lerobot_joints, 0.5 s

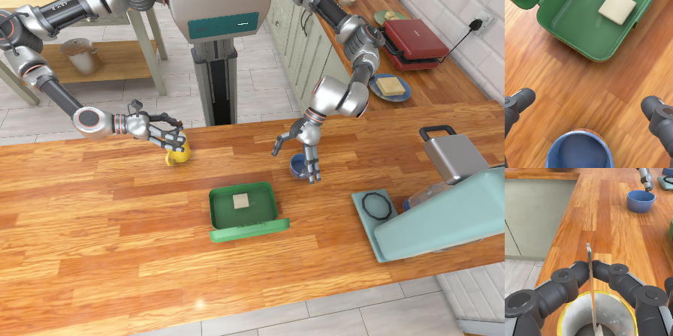R joints 52 80 -85 109 -17 49 153, 446 -253 146, 8 95 -30, 100 -6 7, 0, tips 0 -7 143, 23 77 145, 0 7 146, -23 78 145. L joints 71 30 -71 79 -101 62 -116, 667 50 122, 30 -47 -83, -92 -37 -12, 95, tips 0 57 145, 23 -102 130, 0 -56 147, -23 -101 130. Torso joints 798. Base. Camera 983 -213 742, -46 20 -86, 33 94 5
{"right_j1.pos": 51.6, "right_j2.pos": 79.9, "right_j3.pos": -85.3, "right_j4.pos": 108.9, "right_j5.pos": -17.1, "right_j6.pos": 48.5, "right_j7.pos": 152.7, "right_grip.pos": 0, "right_thumb_x.pos": 0.0, "right_thumb_y.pos": -7.2, "right_thumb_z.pos": 143.2, "right_index_x.pos": 23.0, "right_index_y.pos": 77.2, "right_index_z.pos": 144.8, "right_middle_x.pos": 0.0, "right_middle_y.pos": 6.5, "right_middle_z.pos": 145.9, "right_ring_x.pos": -23.0, "right_ring_y.pos": 78.2, "right_ring_z.pos": 145.0, "left_j1.pos": 70.6, "left_j2.pos": 29.8, "left_j3.pos": -70.6, "left_j4.pos": 79.5, "left_j5.pos": -100.9, "left_j6.pos": 62.4, "left_j7.pos": -115.6, "left_grip.pos": 75, "left_thumb_x.pos": 0.0, "left_thumb_y.pos": 57.1, "left_thumb_z.pos": 144.8, "left_index_x.pos": 23.0, "left_index_y.pos": -101.6, "left_index_z.pos": 130.2, "left_middle_x.pos": 0.0, "left_middle_y.pos": -55.8, "left_middle_z.pos": 146.8, "left_ring_x.pos": -23.0, "left_ring_y.pos": -101.3, "left_ring_z.pos": 130.4, "t1.pos": 797.9, "forward.pos": 0.0, "left.pos": 0.0, "turn_left.pos": 0.0}

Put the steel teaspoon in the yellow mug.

{"right_j1.pos": 49.1, "right_j2.pos": 78.3, "right_j3.pos": -86.2, "right_j4.pos": 106.8, "right_j5.pos": -16.6, "right_j6.pos": 48.0, "right_j7.pos": 149.1, "right_grip.pos": 0, "right_thumb_x.pos": 0.0, "right_thumb_y.pos": -3.2, "right_thumb_z.pos": 141.2, "right_index_x.pos": 23.0, "right_index_y.pos": 77.4, "right_index_z.pos": 144.7, "right_middle_x.pos": 0.0, "right_middle_y.pos": -2.5, "right_middle_z.pos": 141.9, "right_ring_x.pos": -23.0, "right_ring_y.pos": 77.8, "right_ring_z.pos": 145.2, "left_j1.pos": 70.5, "left_j2.pos": 29.8, "left_j3.pos": -70.6, "left_j4.pos": 79.5, "left_j5.pos": -100.9, "left_j6.pos": 62.3, "left_j7.pos": -115.6, "left_grip.pos": 75, "left_thumb_x.pos": 0.0, "left_thumb_y.pos": 56.9, "left_thumb_z.pos": 144.8, "left_index_x.pos": 23.0, "left_index_y.pos": -102.8, "left_index_z.pos": 129.3, "left_middle_x.pos": 0.0, "left_middle_y.pos": -56.2, "left_middle_z.pos": 147.2, "left_ring_x.pos": -23.0, "left_ring_y.pos": -102.5, "left_ring_z.pos": 129.2, "t1.pos": 797.9, "forward.pos": 0.0, "left.pos": 0.0, "turn_left.pos": 0.0}
